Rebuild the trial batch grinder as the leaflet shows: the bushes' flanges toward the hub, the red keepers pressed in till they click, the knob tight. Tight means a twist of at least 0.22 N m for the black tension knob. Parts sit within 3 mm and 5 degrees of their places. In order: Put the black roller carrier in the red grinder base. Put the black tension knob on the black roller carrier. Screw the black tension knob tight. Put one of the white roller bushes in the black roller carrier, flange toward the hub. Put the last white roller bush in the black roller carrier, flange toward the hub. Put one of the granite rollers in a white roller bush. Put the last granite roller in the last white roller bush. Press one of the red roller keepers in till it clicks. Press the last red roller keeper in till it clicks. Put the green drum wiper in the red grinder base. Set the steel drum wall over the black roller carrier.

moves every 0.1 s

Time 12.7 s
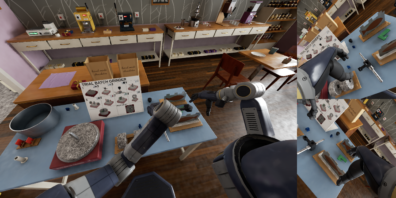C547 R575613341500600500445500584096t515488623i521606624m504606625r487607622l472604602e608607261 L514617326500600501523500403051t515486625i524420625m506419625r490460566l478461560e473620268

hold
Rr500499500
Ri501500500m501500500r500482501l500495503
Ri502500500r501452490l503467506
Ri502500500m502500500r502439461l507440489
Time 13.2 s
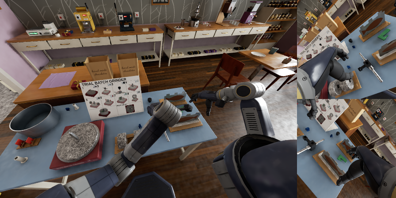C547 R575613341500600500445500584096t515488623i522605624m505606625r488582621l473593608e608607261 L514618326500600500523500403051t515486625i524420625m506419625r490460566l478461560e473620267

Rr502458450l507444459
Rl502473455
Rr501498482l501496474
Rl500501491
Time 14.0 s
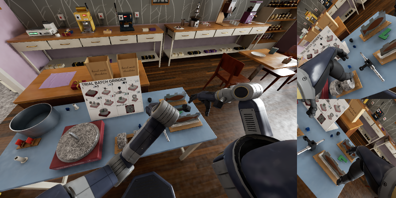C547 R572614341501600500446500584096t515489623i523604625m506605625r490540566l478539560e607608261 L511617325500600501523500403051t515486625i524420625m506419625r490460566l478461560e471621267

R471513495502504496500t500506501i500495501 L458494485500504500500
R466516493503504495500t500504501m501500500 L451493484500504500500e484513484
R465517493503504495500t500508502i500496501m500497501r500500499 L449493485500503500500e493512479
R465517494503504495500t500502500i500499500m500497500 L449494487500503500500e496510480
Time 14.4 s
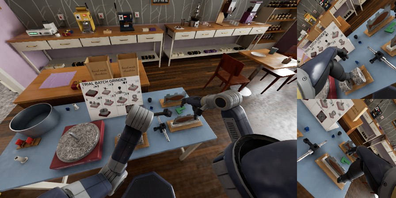C547 R560621339508600504451500587090t515495625i524599626m507602626r490540566l478539559e602614261 L491614319501600501517501402051t515486625i524420625m506419625r490460566l478461560e465627260

R465517494503504495500t500502500i500497500m500492500 L448495490500504501500e495508485
R465517494502504495500t500500499m500496500 L447497494500504501500e491505492
R465518494502504495500t500505500i500494500m500493500 L446498497499503501500e487504497
R464518493503504495500t500508500i500497500 L446499499499502500500e486502501
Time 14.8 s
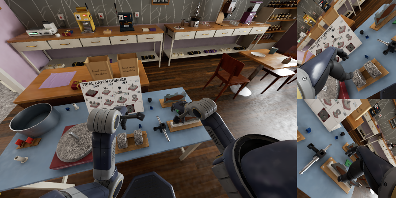C547 R544629336516599507457501590081t515499625i524594626m506595626r490540566l479539559e594620264 L468613316501600500512500401051t515486625i524420625m506419625r490460566l478461560e461629255

R464517493503504495500t500505500i500495500m500493500 L446499499500502500500
R464517493503504495500t500507500i500492500 L446500499500503501500
R466518494502504495500i500490500m500495500 L448499499500503501500e496497509
R477515495502503496500t500507500i500498500m500495500 L457499498e517492513
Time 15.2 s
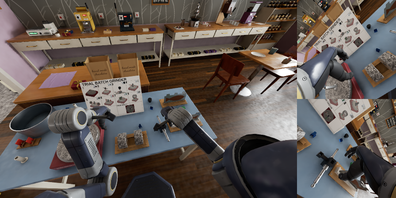C547 R529637334524597509463500593064t515508625i524585626m506588626r490540566l479539559e586624269 L445613315501600500508500400051t515486625i524420625m506419625r490460566l478461560e457629258

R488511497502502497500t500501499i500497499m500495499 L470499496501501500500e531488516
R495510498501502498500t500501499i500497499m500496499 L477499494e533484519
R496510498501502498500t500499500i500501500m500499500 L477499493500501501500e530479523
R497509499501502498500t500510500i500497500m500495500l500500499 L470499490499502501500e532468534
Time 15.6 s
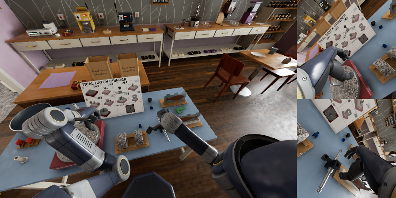C547 R525642333528596510466500594058t515510624i524583625m506582625r490540566l479539559e583626270 L432612313501600501506501400051t515486625i524420625m506419625r490460566l478461560e470622267

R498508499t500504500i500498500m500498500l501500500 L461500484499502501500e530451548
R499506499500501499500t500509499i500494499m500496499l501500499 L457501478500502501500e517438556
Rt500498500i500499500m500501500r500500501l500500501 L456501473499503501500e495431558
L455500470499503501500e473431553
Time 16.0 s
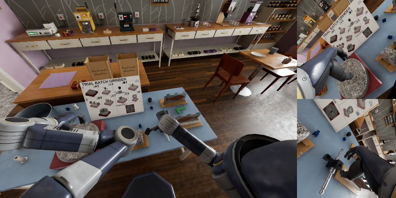C547 R525645333529595510468500595047t515517624i524579625m506579624r490540566l479539559e582626269 L414613305501600501503501400051t515486625i524420625m506419625r490460566l478461560e476596290

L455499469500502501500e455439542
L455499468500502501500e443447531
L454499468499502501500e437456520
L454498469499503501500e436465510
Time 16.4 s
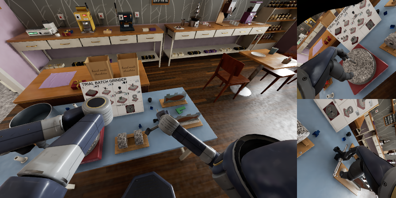C547 R525644333529595510467500595052t515514624i524580625m506581625r490540566l478539560e583626269 L395613291501600501499501400051t515486625i524420625m506419625r490460566l478461560e452572304

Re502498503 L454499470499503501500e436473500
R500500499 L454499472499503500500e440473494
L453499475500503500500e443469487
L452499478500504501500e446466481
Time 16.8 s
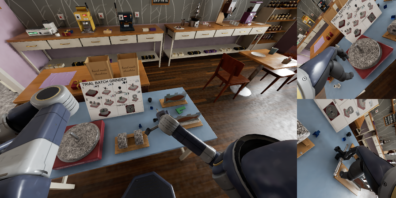C547 R525644333529595510467500595052t515514624i524580625m506581625r490540566l478539560e583626270 L375613279501600500494501400051t515486625i524420625m506419625r490460566l478461560e424559301

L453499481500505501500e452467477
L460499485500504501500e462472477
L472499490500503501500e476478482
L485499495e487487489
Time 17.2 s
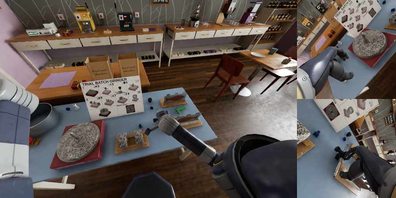C547 R526645333530595510467500595052t515514624i524580625m506581625r490540566l478539560e584626270 L357613273501600500488501401051t515486625i524420625m506419625r490460566l478461560e407547291

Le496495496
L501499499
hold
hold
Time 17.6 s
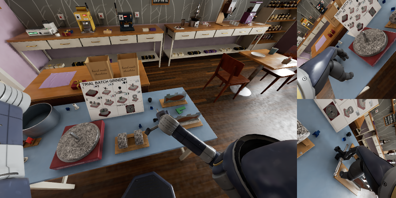C547 R525645333529595510467500595052t515514624i524580625m506581625r490540566l478539560e583626270 L356613272500600500488500401051t515486625i524420625m506419625r490460566l478461560e405545290

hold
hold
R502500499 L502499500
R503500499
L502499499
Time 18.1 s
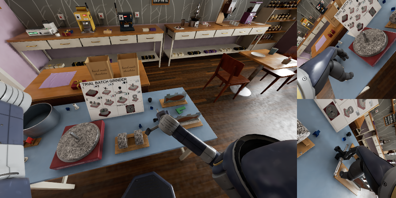C547 R526645333529595510467500595052t515514624i524580625m506581625r490540566l478539560e584625269 L356613272500600500488500401051t515486625i524420625m506419625r490460566l478461560e406545290

hold
hold
R501497510
R501493522
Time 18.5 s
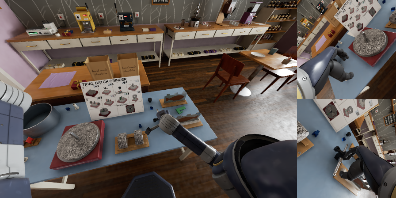C547 R526644335530595510468500595052t515514624i524580625m506581625r490540566l478539560e583626271 L356613272500600500488500401051t515486625i524420625m506419625r490460566l478461560e406545291

R500491533500501500500
R500490539
R500501529
R501513514501501501500e501498503
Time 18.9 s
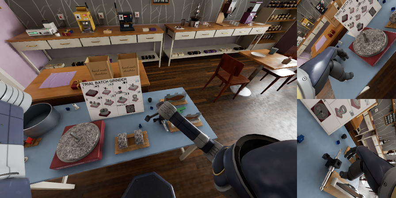C547 R525642349530595509468501595052t515514624i524580625m506581625r490540566l478539560e580623281 L356613272500600500488500401051t515486625i524420625m506419625r490460566l478461560e406545290

R501511503
hold
hold
hold
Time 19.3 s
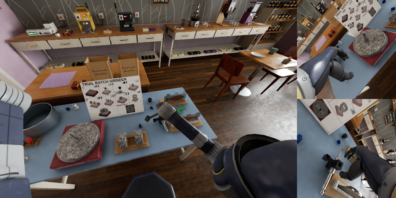C547 R525645350529595510469500595052t515514624i524580625m506581625r490540566l478539560e580624281 L356613272500600500488500401051t515486625i524420625m506419625r490460566l478461560e406545290

R501506500
R501511499
R501514499500499500500
R501516499
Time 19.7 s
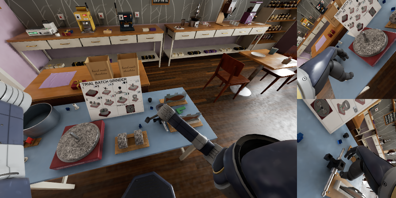C547 R525649350529595510469500595052t515514624i524580625m506581625r490540566l478539560e580625278 L356613272500600500488500401051t515486625i524420625m506419625r490460566l478461560e406545290

R501515499
R501511499
R501506499
hold
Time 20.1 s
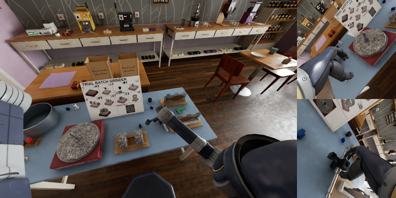C547 R525654350529595510469500595052t515514624i524580625m506581625r490540566l478539560e579626275 L356613272500600500488500401051t515486625i524420625m506419625r490460566l478461560e406545290

hold
Rt500504500i500496500m500496500
Rt500505500i500495500
Rt500505500i500495500m500496500
Rt500504500i500495500m500496500
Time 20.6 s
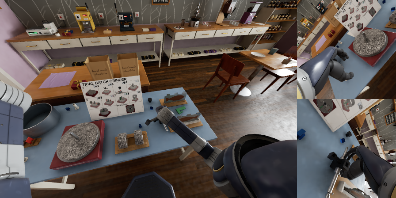C547 R525654350529595510469500595043t515518625i524575625m506577625r490540566l478539560e579626275 L356613272500600500488500401051t515486625i524420625m506419625r490460566l478461560e406545290

Rt500504500i500495500m500496500
Rt500504500i500495500m500496500
Rt500504500i500495500m500496500
Rt500504500i500495500m500496500
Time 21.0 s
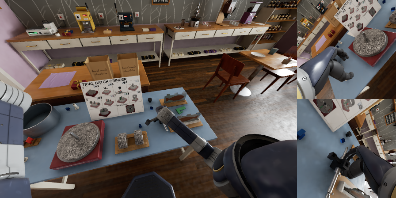C547 R525654350529595510469500595033t515522625i524569625m506572625r490540566l478539560e579626275 L356613272500600500488500401051t515486625i524420625m506419625r490460566l478461560e406545290

Rt499500500i500495500m500496500
Ri501500500m500496501
Ri500501500m500496501
Rm500495500
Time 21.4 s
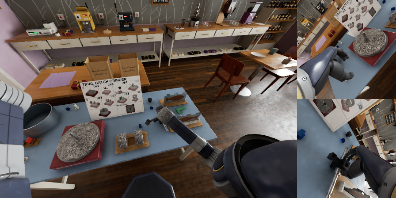C547 R525654350529595510469500595031t515522625i524568626m506567626r490540566l478539560e579626275 L356613272500600500488500401051t515486625i524420625m506419625r490460566l478461560e406545290

Rt500507499i499496500m500498499r500500499
Rt501516496i499492498m500495497r500500497l501500498
Rt502524494i499488497m500491496
Rt502524493i499489496m499490495r500500497l501500497
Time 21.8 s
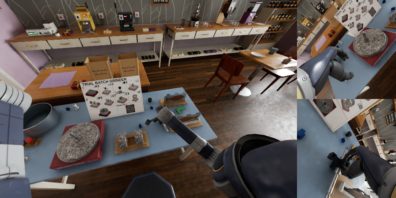C547 R525654350529595510469500595027t515524624i524566625m507566625r490540564l479539558e579626275 L356613272500600500488500401051t515486625i524420625m506419625r490460566l478461560e406545290

Rt502524493i498488496m499489495r500500497
Rm499489496r500500497l501500497
Rr500500497
Rr500500497l500500498
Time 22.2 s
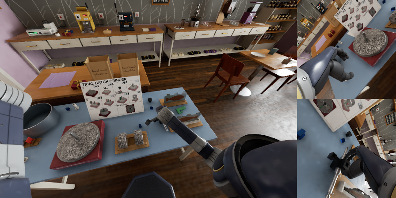C547 R525654350529595510469500595027t515524624i523566625m506566625r490540560l479539555e579626275 L356613272500600500488500401051t515486625i524420625m506419625r490460566l478461560e406545290

Rr500501497l500500498
hold
Rr500501498l500501498 L501499498499500500500
L501500496498499500500
L500500493497497499500
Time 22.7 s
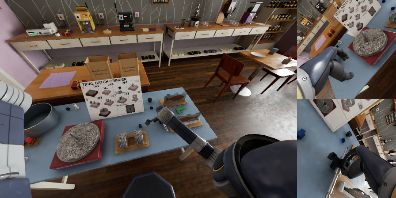C547 R525654350529595510469500595027t515524624i523566625m506566625r491541557l479540552e579626275 L356613271500600499488499401051t515486625i524420625m506419625r490460566l478461560e406546290

Rr499501499l500501499 L500501490495494498500e500509502
L500501486493492498500e502512504
L500501483492491499500e503512504
Rr500502499l500501499 L500500481491489499500e503514504
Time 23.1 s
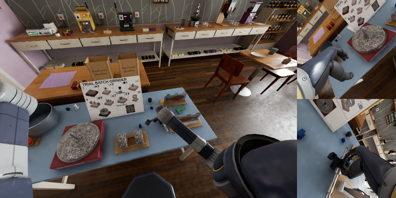C547 R525654350529595510469500595027t515524624i523566625m506566625r490541556l478541551e579626275 L356613266504599489500489401051t515486625i524420625m506419625r490460566l478461560e406550291

L500498479489487499500e503518504
L499497478488485499500e503523504
L499496477487483500500e504524504
L498493476486482501500e507524505
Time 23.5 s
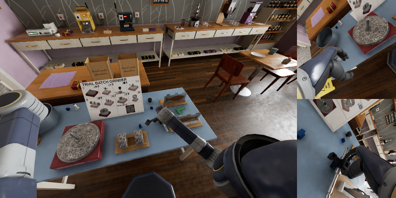C547 R525655350529595510469500595027t515524624i523566625m506566625r490543556l478542551e579626275 L355613256510596473522472407051t515486625i524420625m506419625r490460566l478461560e408559293

L498490477485481503500e507527503
L498487479485480505500e508531502
L499485481486479507500e509532501
L499482484486479509500e509533499
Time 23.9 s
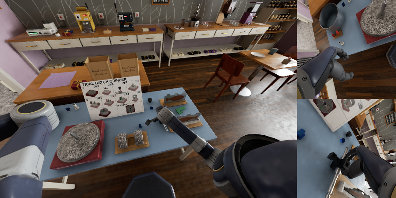C547 R525654350529595510469500595027t515524624i523566625m506566625r490543556l478542551e579626275 L355607246515589456551455426051t515486625i524420625m506419625r490460566l478461560e410572294

L498479488486479512500e511534498
L498477493488479515500e512535496
L499475499489480517500e512535493
L498474507492483520500e512536490
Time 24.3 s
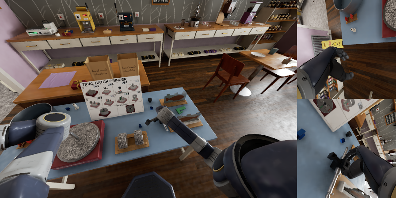C547 R525654350529595510469500595027t515524624i523566625m506566625r490543556l478542551e579626275 L353596243512582444579458456051t515486625i524420625m506419625r490460566l478461560e415586292

L491474518498489525500e510536486
L482475533506498527500e504533482
L479476546512507526500e499529480
L484479555515513523500e498527478
